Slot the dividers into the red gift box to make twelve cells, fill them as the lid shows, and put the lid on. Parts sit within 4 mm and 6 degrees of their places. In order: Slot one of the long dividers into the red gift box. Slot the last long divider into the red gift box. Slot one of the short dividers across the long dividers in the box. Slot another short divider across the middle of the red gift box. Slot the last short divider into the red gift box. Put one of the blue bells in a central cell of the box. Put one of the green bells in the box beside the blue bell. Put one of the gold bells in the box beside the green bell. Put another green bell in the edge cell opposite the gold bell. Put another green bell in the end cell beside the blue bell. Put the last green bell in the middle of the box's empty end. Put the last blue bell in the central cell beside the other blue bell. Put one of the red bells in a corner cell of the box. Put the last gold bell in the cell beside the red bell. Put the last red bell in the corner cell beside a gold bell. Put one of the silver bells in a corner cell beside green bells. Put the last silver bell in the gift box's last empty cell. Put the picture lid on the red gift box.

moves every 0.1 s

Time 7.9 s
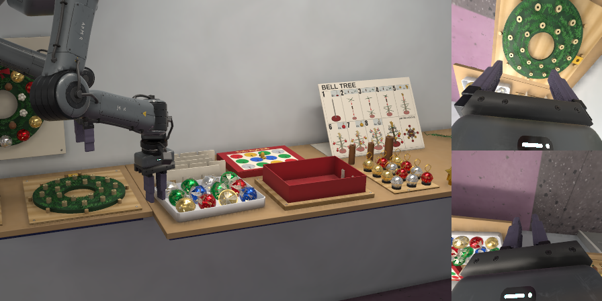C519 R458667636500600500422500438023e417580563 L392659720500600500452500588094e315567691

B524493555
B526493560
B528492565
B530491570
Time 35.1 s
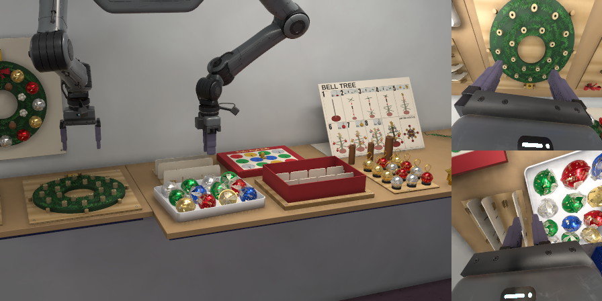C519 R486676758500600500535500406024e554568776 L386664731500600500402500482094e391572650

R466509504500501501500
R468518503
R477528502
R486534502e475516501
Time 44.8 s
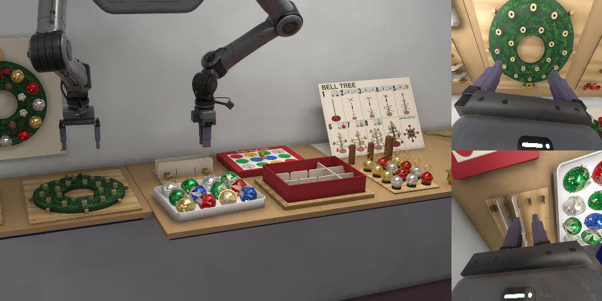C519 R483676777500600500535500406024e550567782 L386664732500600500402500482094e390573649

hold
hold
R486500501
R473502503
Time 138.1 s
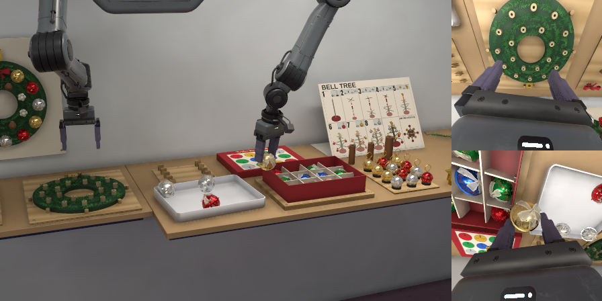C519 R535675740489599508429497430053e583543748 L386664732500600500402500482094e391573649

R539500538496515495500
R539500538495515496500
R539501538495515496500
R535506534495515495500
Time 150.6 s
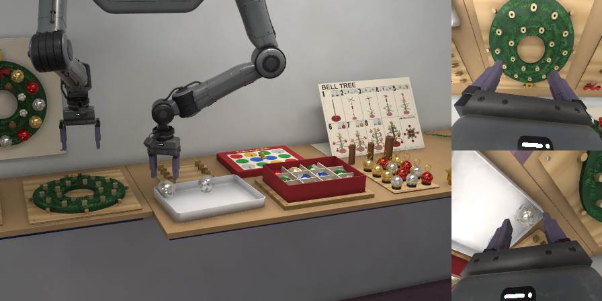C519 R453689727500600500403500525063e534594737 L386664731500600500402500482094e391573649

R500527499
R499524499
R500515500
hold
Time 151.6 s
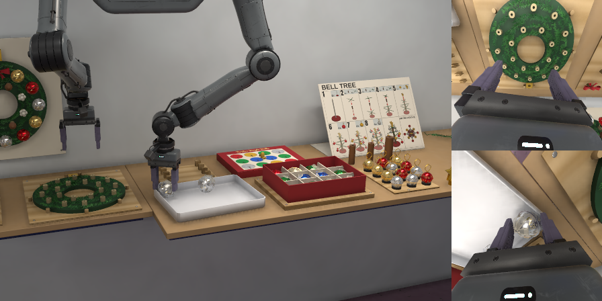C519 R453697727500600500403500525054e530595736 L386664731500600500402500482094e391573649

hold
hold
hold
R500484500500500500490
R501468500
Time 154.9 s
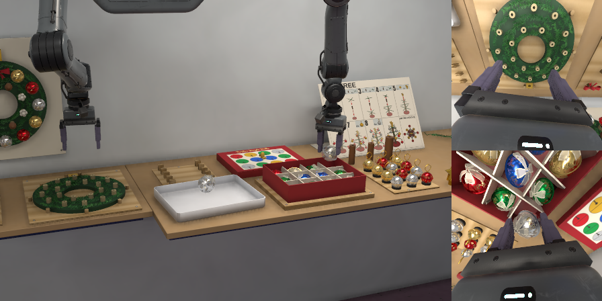C519 R591682772499600500409499541053e584539747 L386664732500600500402500482094e391573649

R504530501
R501522500500500499510
R501511500500500499506
hold
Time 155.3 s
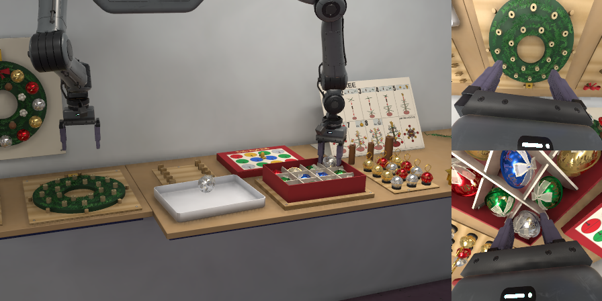C519 R592690772500600500409500541053e580550746 L386664731500600500402500482094e391573649

R500500500
hold
hold
hold
hold
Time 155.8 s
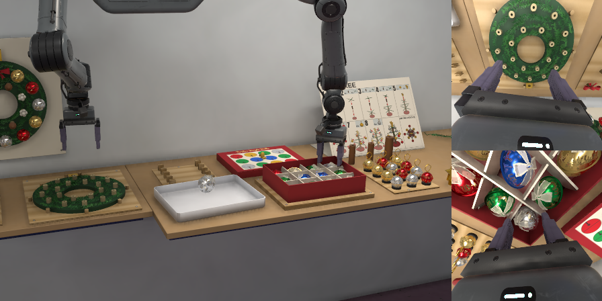C519 R592690772500600500409500541059e580550746 L386664731500600500402500482094e391573649

R499487500
R496474499
R488475497
R475484494500499500503
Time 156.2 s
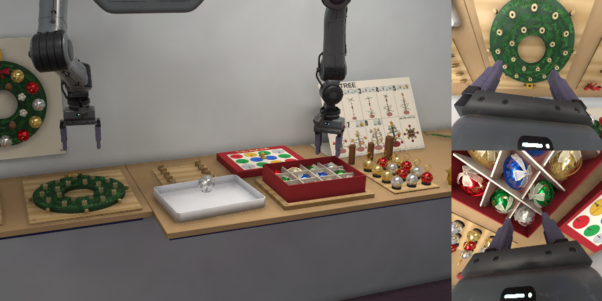C519 R588681771500600500409500541059e584541747 L386664732500600500402500482094e391573649

R460493490
R453499488500499501500e501497502
R449503487
R448503488500499500500
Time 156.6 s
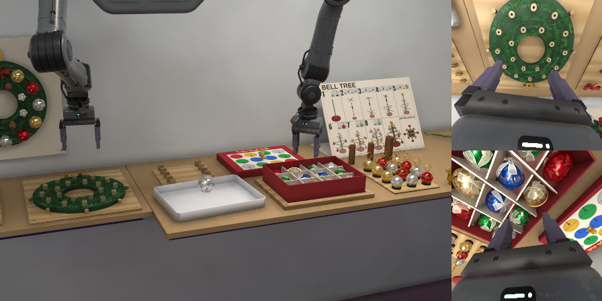C519 R567681766500600500408500540062e584539747 L386664732500600500402500482094e391573649

R447502486500498500500
R448502487
R448503487500499500500
R448503487499499500500
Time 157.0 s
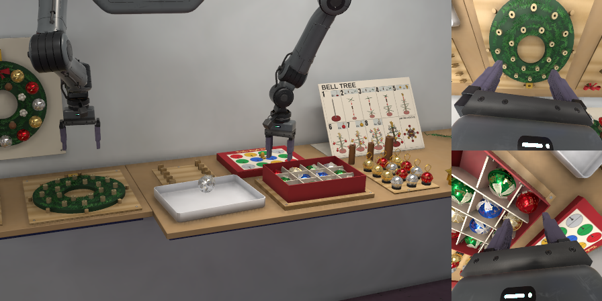C519 R544682759500600500407500538062e582546745 L386664731500600500402500482094e391573649

R448503487499499500500
R448502488500499500500
R448502487500498500500
R448503487e484528496
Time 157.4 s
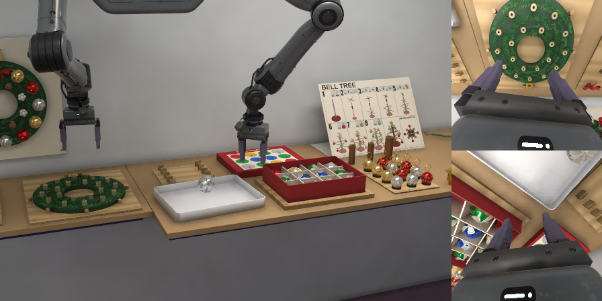C519 R521683753500600500407500536062e577557742 L386664731500600500402500482094e390573649

R448503487500499500500e481529496
R448502488e479529494
R448502487500499500500e477530493
R449502488
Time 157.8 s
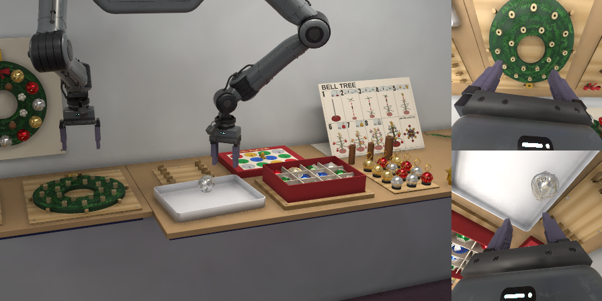C519 R498684748500600500406500534062e568570739 L386664732500600500402500482094e391573649

R454502489500499501500
R462502490500499500500
R478501495500499500500
R493500499
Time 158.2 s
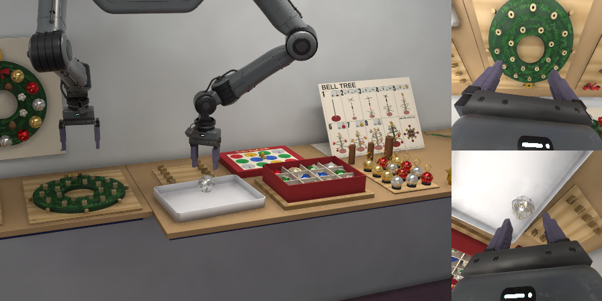C519 R484685744500600500406500533062e559579737 L386664731500600500402500482094e391573649

hold
hold
R500503499500493500500
R501505498500487500500
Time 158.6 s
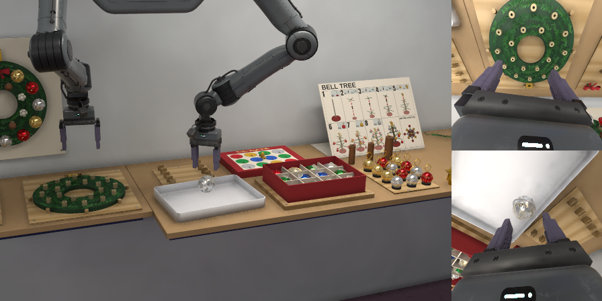C519 R485685744500600500404500526062e559579738 L386664731500600500402500482094e391573649

R502505499500485500500
R502507499500485500500
R501513499500490500500e495503510
R500519499500495500500
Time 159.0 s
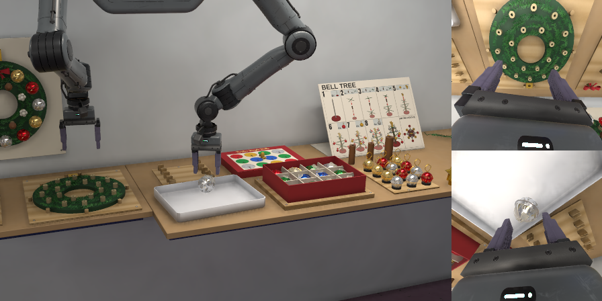C519 R486690744500600500400500509062e558580742 L386664731500600500402500482094e391573649

R500522500
R501520499
R500512500
hold
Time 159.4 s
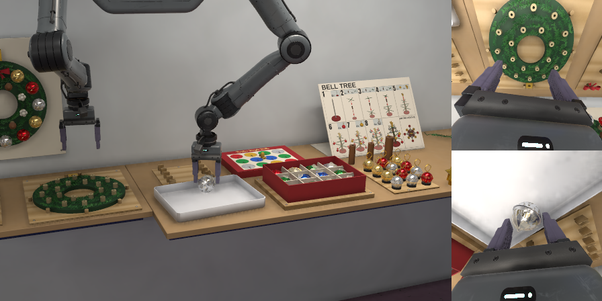C519 R486697743500600500400500508062e554583742 L386664731500600500402500482094e391573649

hold
R500500500500500500481
hold
hold
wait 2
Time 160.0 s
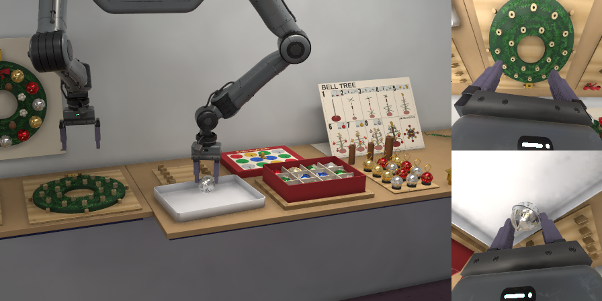C519 R486697743500600500400500508054e554583742 L386664731500600500402500482094e391573649

hold
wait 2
R500484500
R501467500
R507459499e523481502
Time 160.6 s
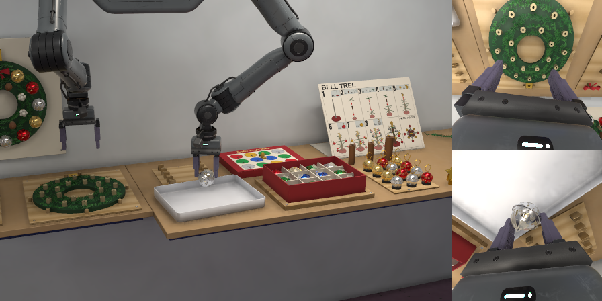C519 R485690744500600500400500508053e557580741 L386664731500600500402500482094e391573649

R514458496
R527466493500503500500
R539478489500506500500
R548490487500508500500
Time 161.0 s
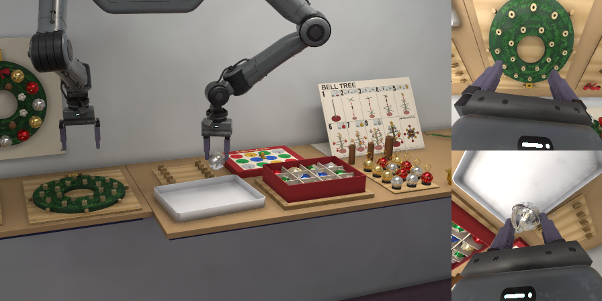C519 R497675741500600500401500513053e570568741 L386664731500600500402500482094e391573649

R552497487500508500500
R554500487500507500500
R554500486500507500500
R554500486500508500500
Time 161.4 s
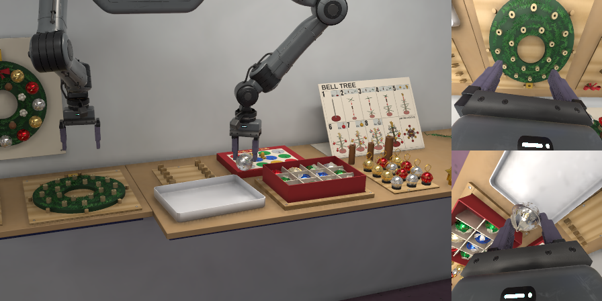C519 R520675735500600500403500524053e580552741 L386664731500600500402500482094e391573649

R553500486500508500500
R553500487500507500500
R553501487500507500500
R548506488500507499500
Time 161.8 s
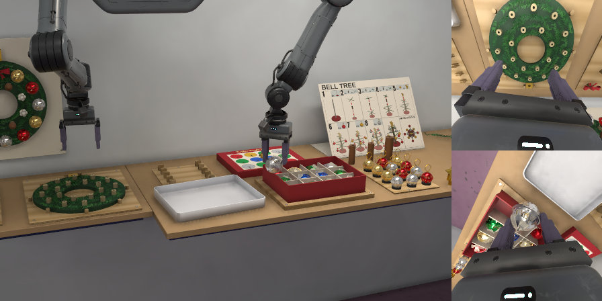C519 R544675729500600500406500535053e585540741 L386664731500600500402500482094e391573649

R541512490500507499500
R527523492500504500500
R515531496e493522495
R505529498
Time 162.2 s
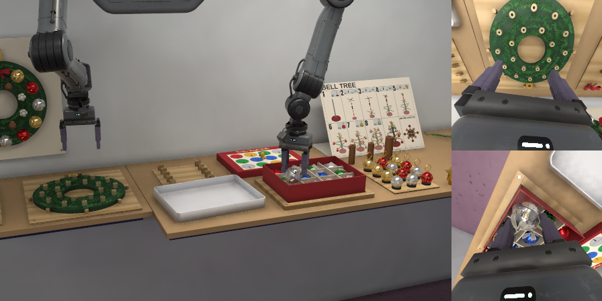C519 R557684726500600500409500541053e584544740 L386664731500600500402500482094e391573649

R501522501500500500510
R500512500500500500506
hold
hold
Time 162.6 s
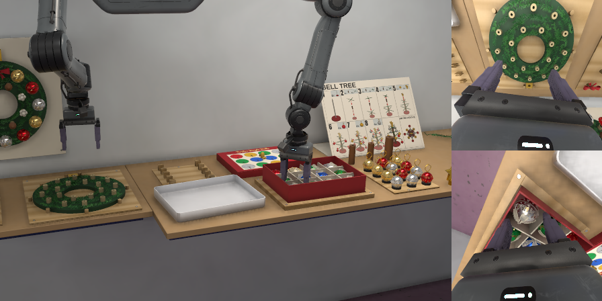C519 R557690726500600500409500541061e582549738 L386664731500600500402500482094e391573649

hold
hold
hold
hold
R500486501
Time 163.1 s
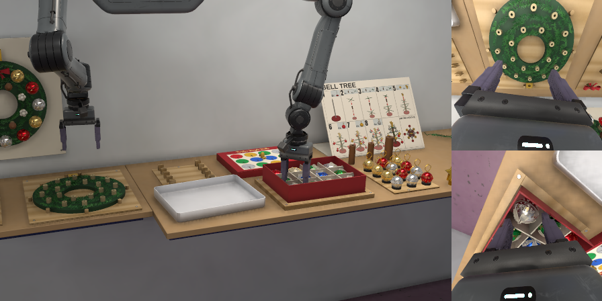C519 R557690726500600500409500541059e582549738 L386664731500600500402500482094e391573649

R499474505
R498475515500497500500
R494484527500493500481
R489493540500489500500
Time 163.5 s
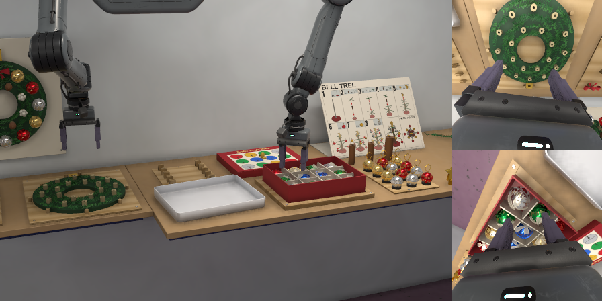C519 R555680735500600500406500534059e585540742 L386664731500600500402500482094e391573649

R488499549500487500500
R487501553500486500500
R487502553500486500500
R487502553500486500500
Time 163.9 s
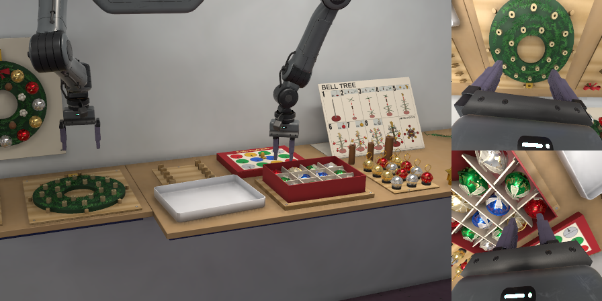C519 R549681758500600500401500513040e583542747 L386664731500600500402500482094e391573649

R487501553500486500500
R487501553500486500500
R487502553500486500500e488517519
R487502553499486500500
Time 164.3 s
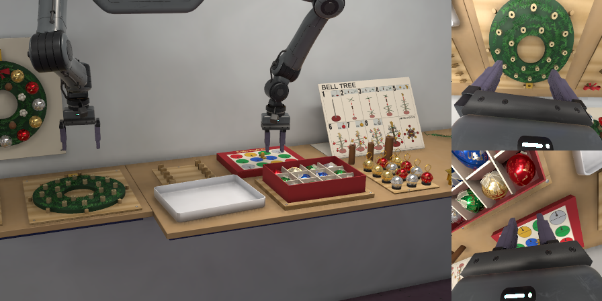C519 R543681781500600500400500491040e579549754 L386664731500600500402500482094e391573649

R487501554500486500500
R487501553500486500500
R488502551500487500500
R489501548500488500500
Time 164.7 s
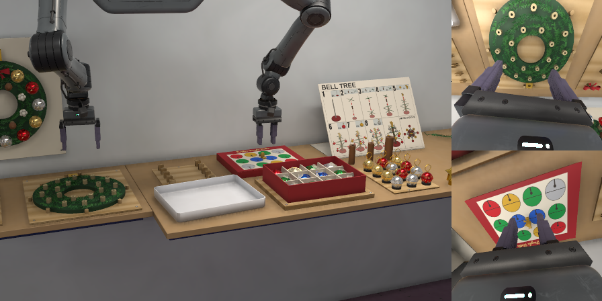C519 R537682804499600500404499471040e572557763 L386664732500600500402500482094e391573649

R491501539500490499500
R494501522500494499500
R498500507
hold
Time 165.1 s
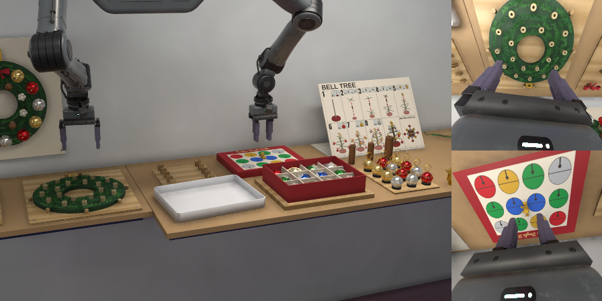C519 R535682813500600500407500464040e566561769 L386664731500600500402500482094e391573649

hold
R500511500
R500521499
R499526498
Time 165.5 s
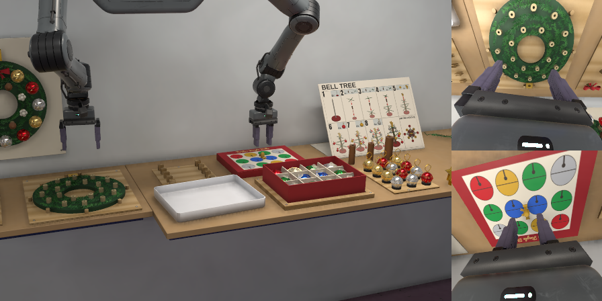C519 R535688812500600500407500464040e564563769 L386664731500600500402500482094e391573649

R501527500
R501525500
R500521500
R500512500
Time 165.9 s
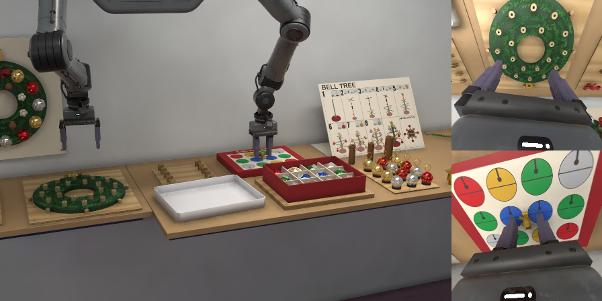C519 R535698812500600500407500464040e557570770 L386664731500600500402500482094e391573649

hold
R501500500
R501500500500500500460
hold
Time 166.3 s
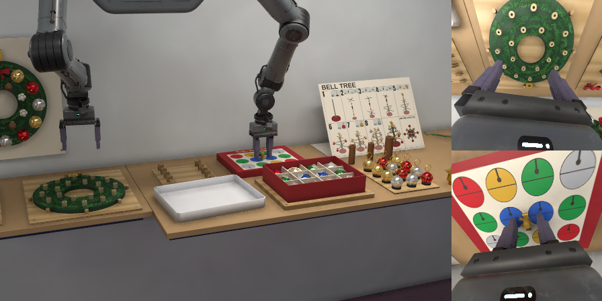C519 R536699812500600500407500464040e556571770 L386664731500600500402500482094e391573649

hold
hold
hold
hold
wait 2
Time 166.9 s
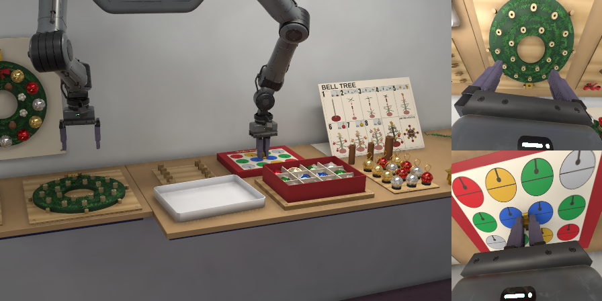C519 R536699812500600500407500464014e556571770 L386664731500600500402500482094e391573649

R500485500e512488500
R500468500e522478498
R502456501e527472496
R501452499
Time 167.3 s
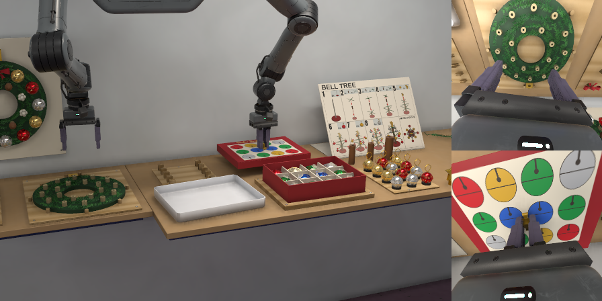C519 R536687812500600500407500464014e564563769 L386664731500600500402500482094e391573649

R503457493
R509468486
R516482473
R522492463
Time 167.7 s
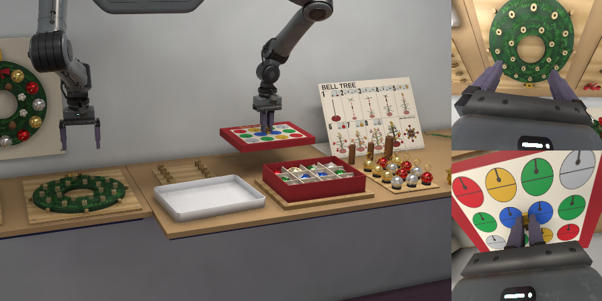C519 R540672806500600500407500464014e574551764 L386664732500600500402500482094e391573649

R526499456500501500500
R527501455
R527501454
R528500454
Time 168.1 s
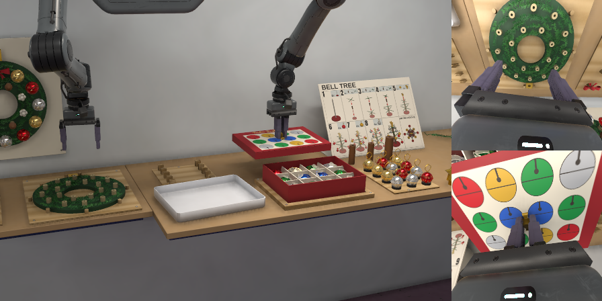C519 R551672786500600500406500465014e582540756 L386664731500600500402500482094e391573649

R528500454
R527501455
R528501454500501500500
R527500455
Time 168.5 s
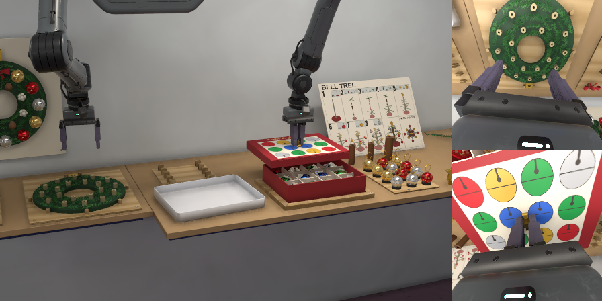C519 R564672766500600500406500465014e586531751 L386664731500600500402500482094e391573649

R526501458
R523504463
R516511474
R508516485
